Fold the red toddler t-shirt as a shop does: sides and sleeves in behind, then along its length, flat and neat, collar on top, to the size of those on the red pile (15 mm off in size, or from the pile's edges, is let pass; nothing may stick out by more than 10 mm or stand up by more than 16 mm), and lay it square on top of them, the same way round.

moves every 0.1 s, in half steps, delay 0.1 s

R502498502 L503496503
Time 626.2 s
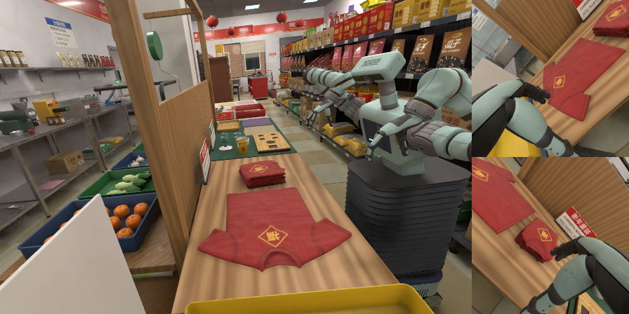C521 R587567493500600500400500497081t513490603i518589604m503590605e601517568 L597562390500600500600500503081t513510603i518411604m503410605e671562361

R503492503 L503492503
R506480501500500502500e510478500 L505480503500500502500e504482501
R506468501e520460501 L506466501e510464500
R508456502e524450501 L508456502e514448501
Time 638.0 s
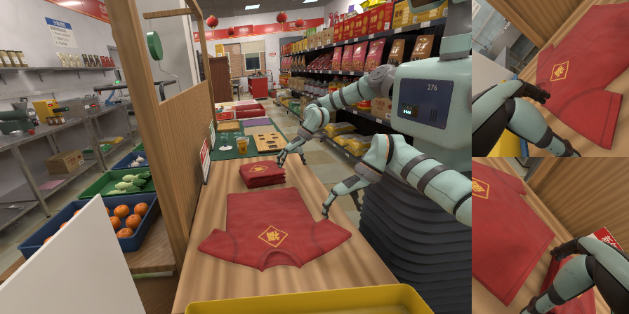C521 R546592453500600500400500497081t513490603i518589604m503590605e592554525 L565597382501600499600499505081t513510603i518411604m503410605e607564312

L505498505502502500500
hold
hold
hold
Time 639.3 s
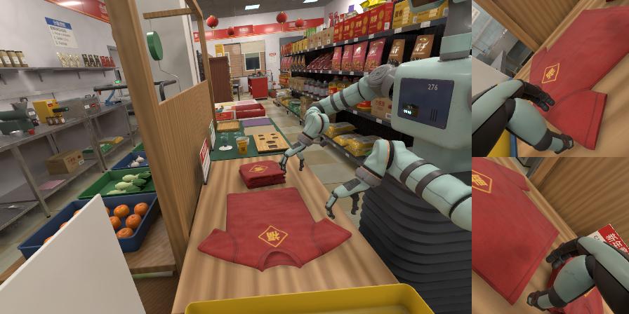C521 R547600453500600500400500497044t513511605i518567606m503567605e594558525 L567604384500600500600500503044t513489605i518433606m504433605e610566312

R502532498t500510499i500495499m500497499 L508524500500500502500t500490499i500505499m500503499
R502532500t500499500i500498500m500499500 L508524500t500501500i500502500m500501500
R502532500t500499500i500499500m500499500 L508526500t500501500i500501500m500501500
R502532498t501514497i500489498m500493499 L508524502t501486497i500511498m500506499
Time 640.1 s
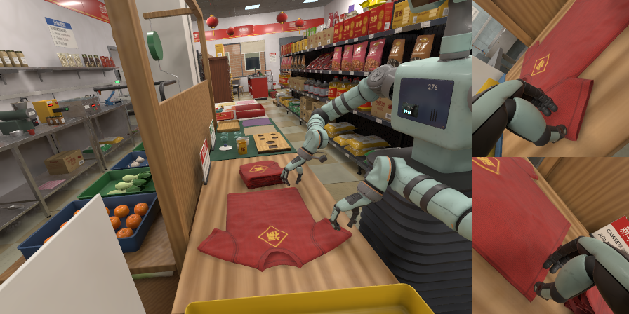C521 R547615453500600500400500497024t513522604i518557605m504560605e598565523 L569615384500600500600500503023t513478604i518443605m504440605e614571313

R502512500t500496501i500503501 L504510499t500504501i500497501e502502502
R502504500 L504504501
hold
hold
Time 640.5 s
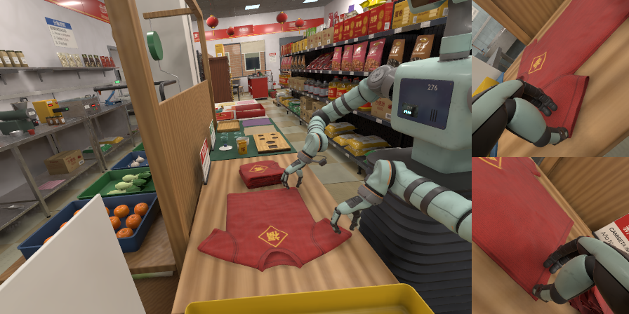C521 R547617453500600500400500497029t513518605i518560606m503560606e599566523 L570617384500600500600500503029t513482605i518440606m504439605e614571313

hold
hold
L502496498
hold
L502496500
L502496500
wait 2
R502498498
L502500500
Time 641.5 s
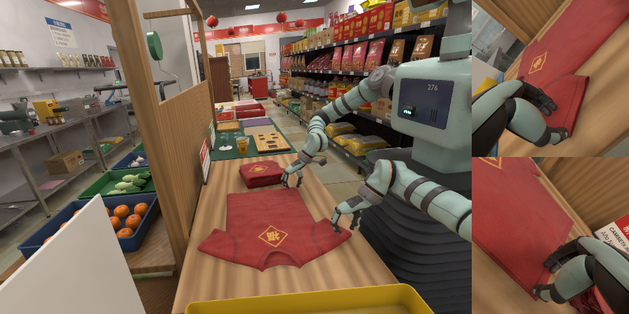C521 R547617453500600500400500497029t513518605i518560606m503560606e598566523 L570616384500600500600500503029t513482605i518440606m504439605e614571312

R502500500
hold
L502500500
R502498500
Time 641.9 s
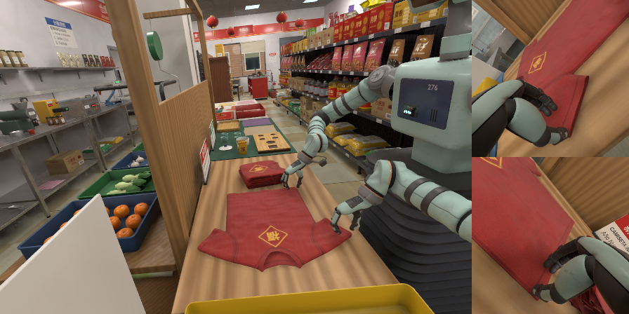C521 R547617453500600500400500497029t513518605i518560606m503560606e599566523 L570617384500600500600500503029t513482605i518440606m504439605e615571313

R502500500 L502500500
L502502498
L502502498
R502498500 L502502500
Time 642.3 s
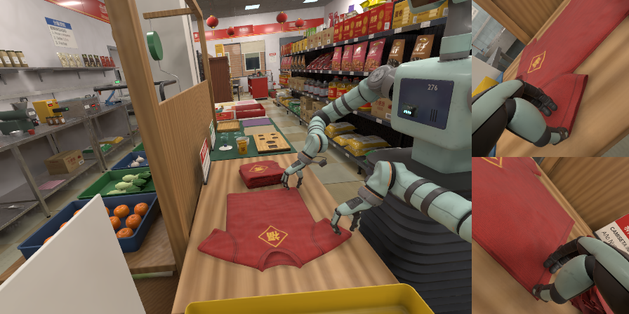C521 R547618453500600500400500497029t513518605i518560606m503560606e599566522 L570618384500600500600500503029t513482605i518440606m504439605e615571312

R502500500
L502500500
hold
R502498498
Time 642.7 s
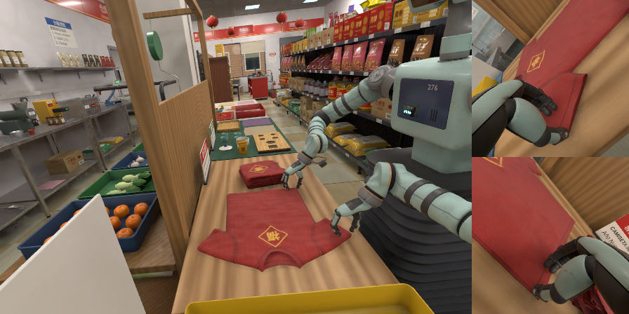C521 R547618453500600500400500497029t513518605i518560606m503560606e599566522 L570619384500600500600500503029t513482605i518440606m504439605e615572313

R502500498 L502500500
R502500500 L502502500
hold
R502500500 L502500500
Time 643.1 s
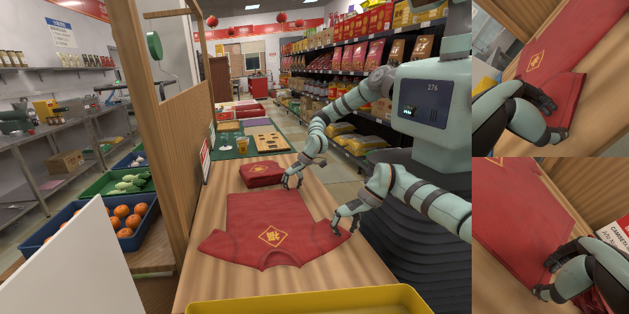C521 R547619453500600500400500497029t513518605i518560606m503560606e599567522 L570619384500600500600500503029t513482605i518440606m504439605e615572313

hold
hold
R502498500 L500498498
hold
L502498500
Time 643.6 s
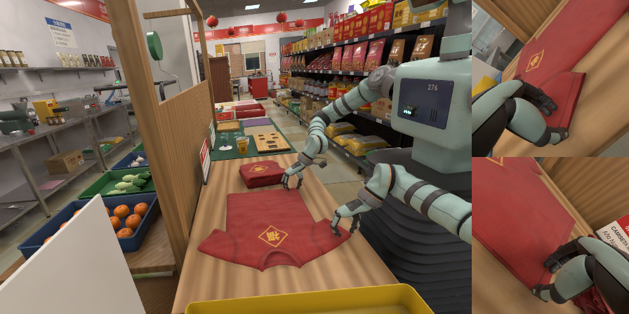C521 R547619453500600500400500497029t513518605i518560606m503560606e599567522 L570620384500600500600500503029t513482605i518440606m504439605e615572313

hold
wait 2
R502500500 L502500500
R502502500
R502502498 L502500498
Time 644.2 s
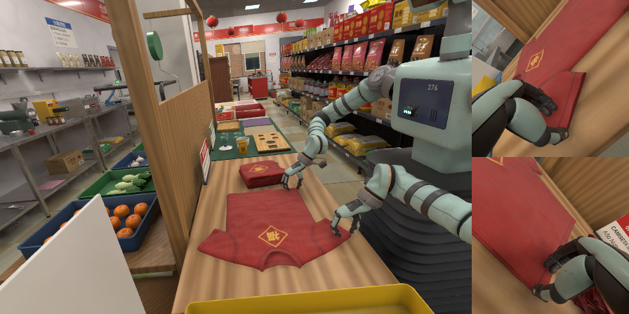C521 R547620453500600500400500497029t513518605i518560606m503560606e599567522 L570620384500600500600500503029t513482605i518440606m504439605e615572313

L502500498
R502500500
L502500500
R500500500
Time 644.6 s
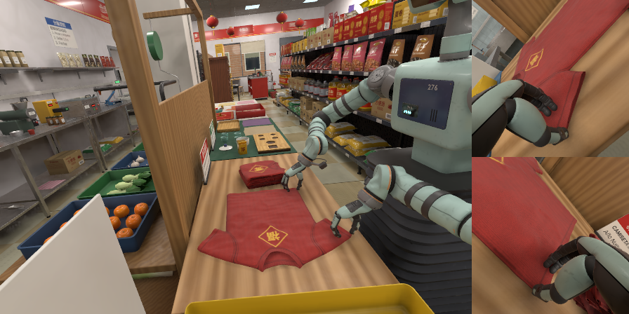C521 R547620453500600500400500497029t513518605i518560606m503560606e599567522 L570620384500600500600500503029t513482605i518440606m504439605e615572313

R500500500 L502500500
R502500500
R502502500 L502502500m500501500
hold
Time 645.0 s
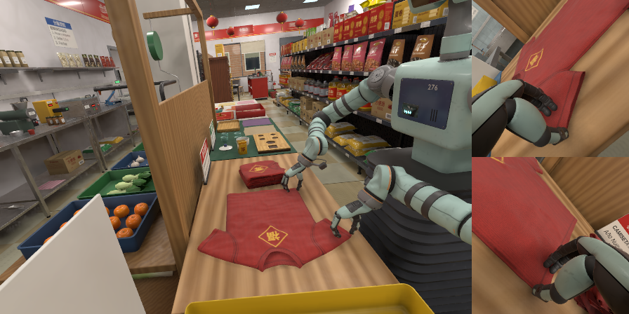C521 R547621453500600500400500497029t513518605i518560606m503560605e599567522 L570621384499600500600501503029t513482605i518440606m504440605e615572313

hold
R502502500i500501500 Li500499500
Rm500501500
hold
R502504500i500501500
Li500499500
R502502500
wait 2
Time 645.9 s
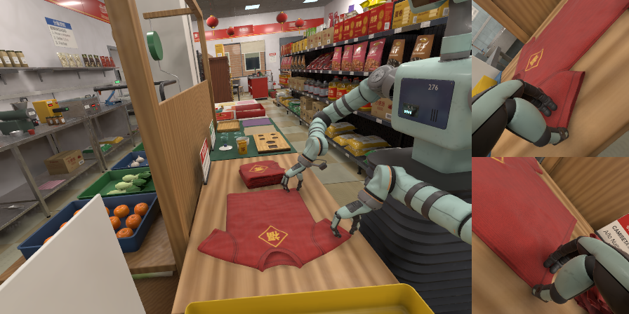C521 R547621453499600500400499497029t513518605i518560605m503560605e599568522 L570621384499600500600501503029t513482605i518440605m504440605e615572313

hold
Rt500506500i500496500m500496500 L502502500t500494500i500504500m500505500
hold
Ri500496500m500496500 Li500505500m500505500
Rt500505500i500496500m500496501 Lt500495500i500505500m500505500
Rt500504500i500496500m500496501 Lt500496500m500505500
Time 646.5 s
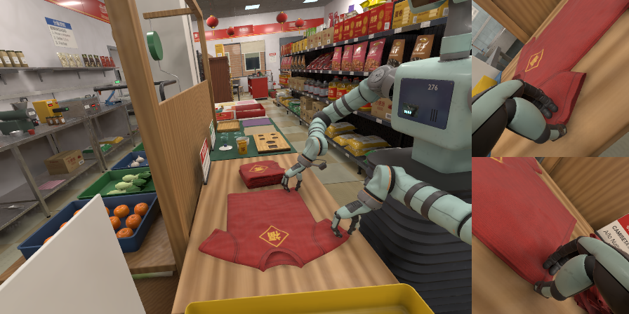C521 R546621453499600500400499497019t513524605i518556605m504556605e599568522 L570621384499600500600501503018t513476605i518445605m504445605e615572313

Rt500505500i500496500m500496500 Lt500495500i500505500m500505500
R504504501t500505500i500495500m500495500 Lt500495500i500505500m500505500
Rt500505500i500495500m500495500 Lt500495500i500505500m500505500
Rt500505500i500495500m500495500 Lt500495500i500505500m500505500
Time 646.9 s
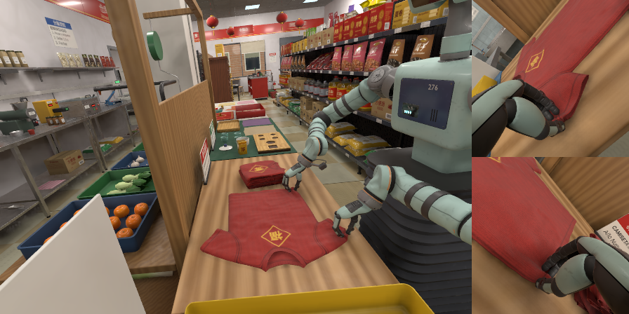C521 R546621453499600500400499497008t513530605i518551605m504550605e599567522 L570621384499600500600501503007t513470605i518450605m504451605e615572313

Rt500505500i500495500m500495500 Lt500495500i500505500m500505500
Rt499506500i500495500m500495500 Lt500494500i500505500m500505500
R504502499t499506500i500494500m500495500 Lt500494500i500506500m500505500
Rt500508499i500494500m500495500 Lt500492499i500506499m500505500
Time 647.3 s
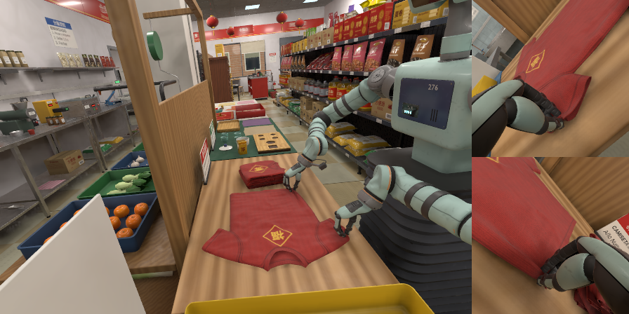C521 R547621453499600500400499497000t513533606i518547606m503545606e599567522 L570620384499600500600501503000t513467606i518454606m504456606e615572313

R502504500i500493499m500494500 L502502500t500494499i500507498m500506500
Rt500511497i499492498m500495499 Lt500490497i500508498m500504499
R504504501t503529488i498481492m501490495 Lt502472488i498519492m501509495
Rt506544475i497472484m501485491 Lt505457476i496528484m501513491
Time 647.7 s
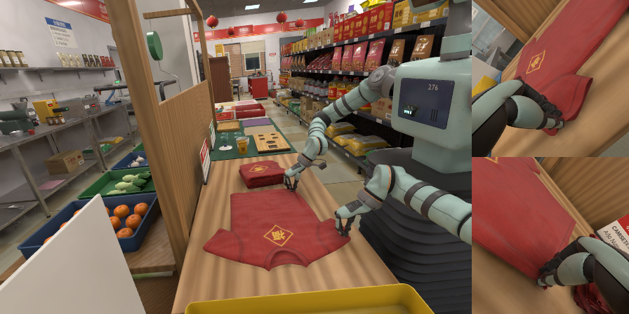C521 R546620453500600500400500497000t513533606i518544606m504543606e599567522 L570620384499600500600501503000t513467606i518456606m504459605e615572313

Rt507549468i496468480m501483489 L502500500t507452469i495531480m501515490
L502500498
R502502500 Li495532480m501512492
Rt507548469m501484490 L502502500
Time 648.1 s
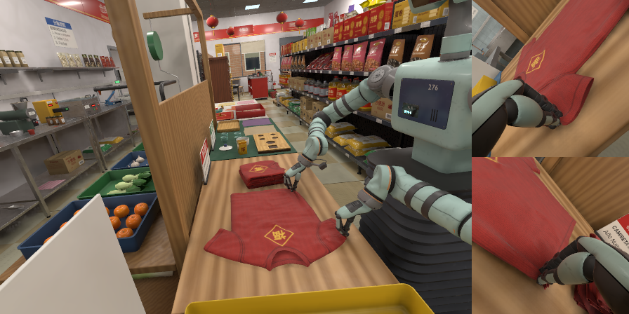C521 R547620453500600500400500497000t514534606i518544606m504543606e599567522 L570621384499600500600501503000t511462605i519457606m504463603e615572313

Li495530481
R502504500
hold
hold
R502502500
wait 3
R502504500
hold
hold
R502502500
hold
hold
R502504500
hold
hold
R502500500 L500494500
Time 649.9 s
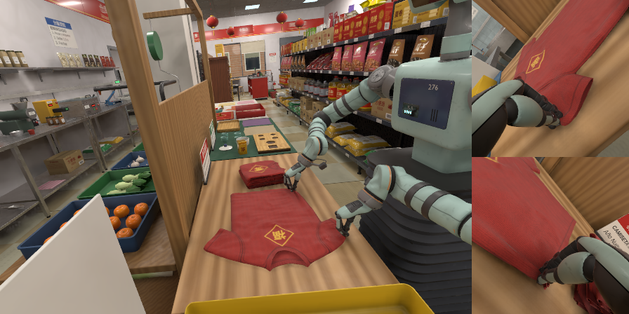C521 R547620453500600500400500497000t514534606i518545606m503543606e599567522 L570621384499600500600501503000t511461605i519458606m504463603e615572313

R502498500 L500486500
R500494498 L498474500498500500500
R500488498498498500500 L498464500
R500484500 L496458499
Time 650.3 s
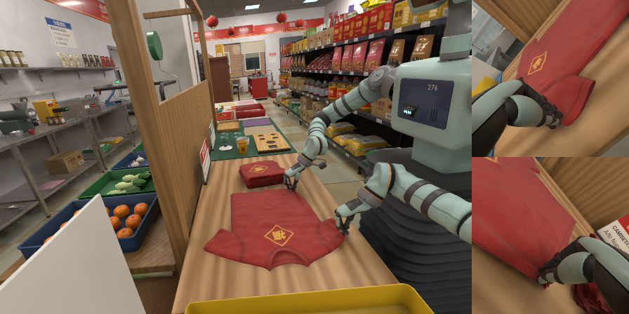C521 R546620452500600500400500497000t514534606i518545606m503543606e599567522 L569617384500600499600500503000t511461605i519458606m504463603e614571313

R502480500 L494454499500498500500
R500478498 L494454501e482484500
R498478498 L492454500
R496478499 L488454499
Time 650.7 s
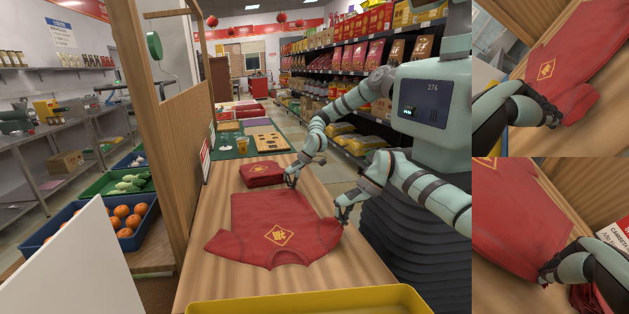C521 R546616452500600499400500496000t514534606i518545606m503543606e598565523 L568608384500600500600500504000t511461605i519458605m504463603e611568313

R496478499 L486456499
R496476499i495468480 L482456500
R496474499 L482458500t509458471m501511493
R497474497 L480458497
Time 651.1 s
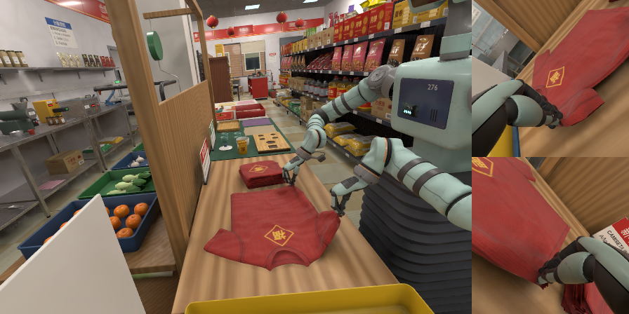C521 R545611452500600499400500496000t514534606i519545606m503543606e597564523 L564598383500600500600500504000t511461604i519459605m503462603e607565313

R497472497 L480458497
R496472499 L480456497
R498472500 L482456498
R498470498 L482458496t509465474
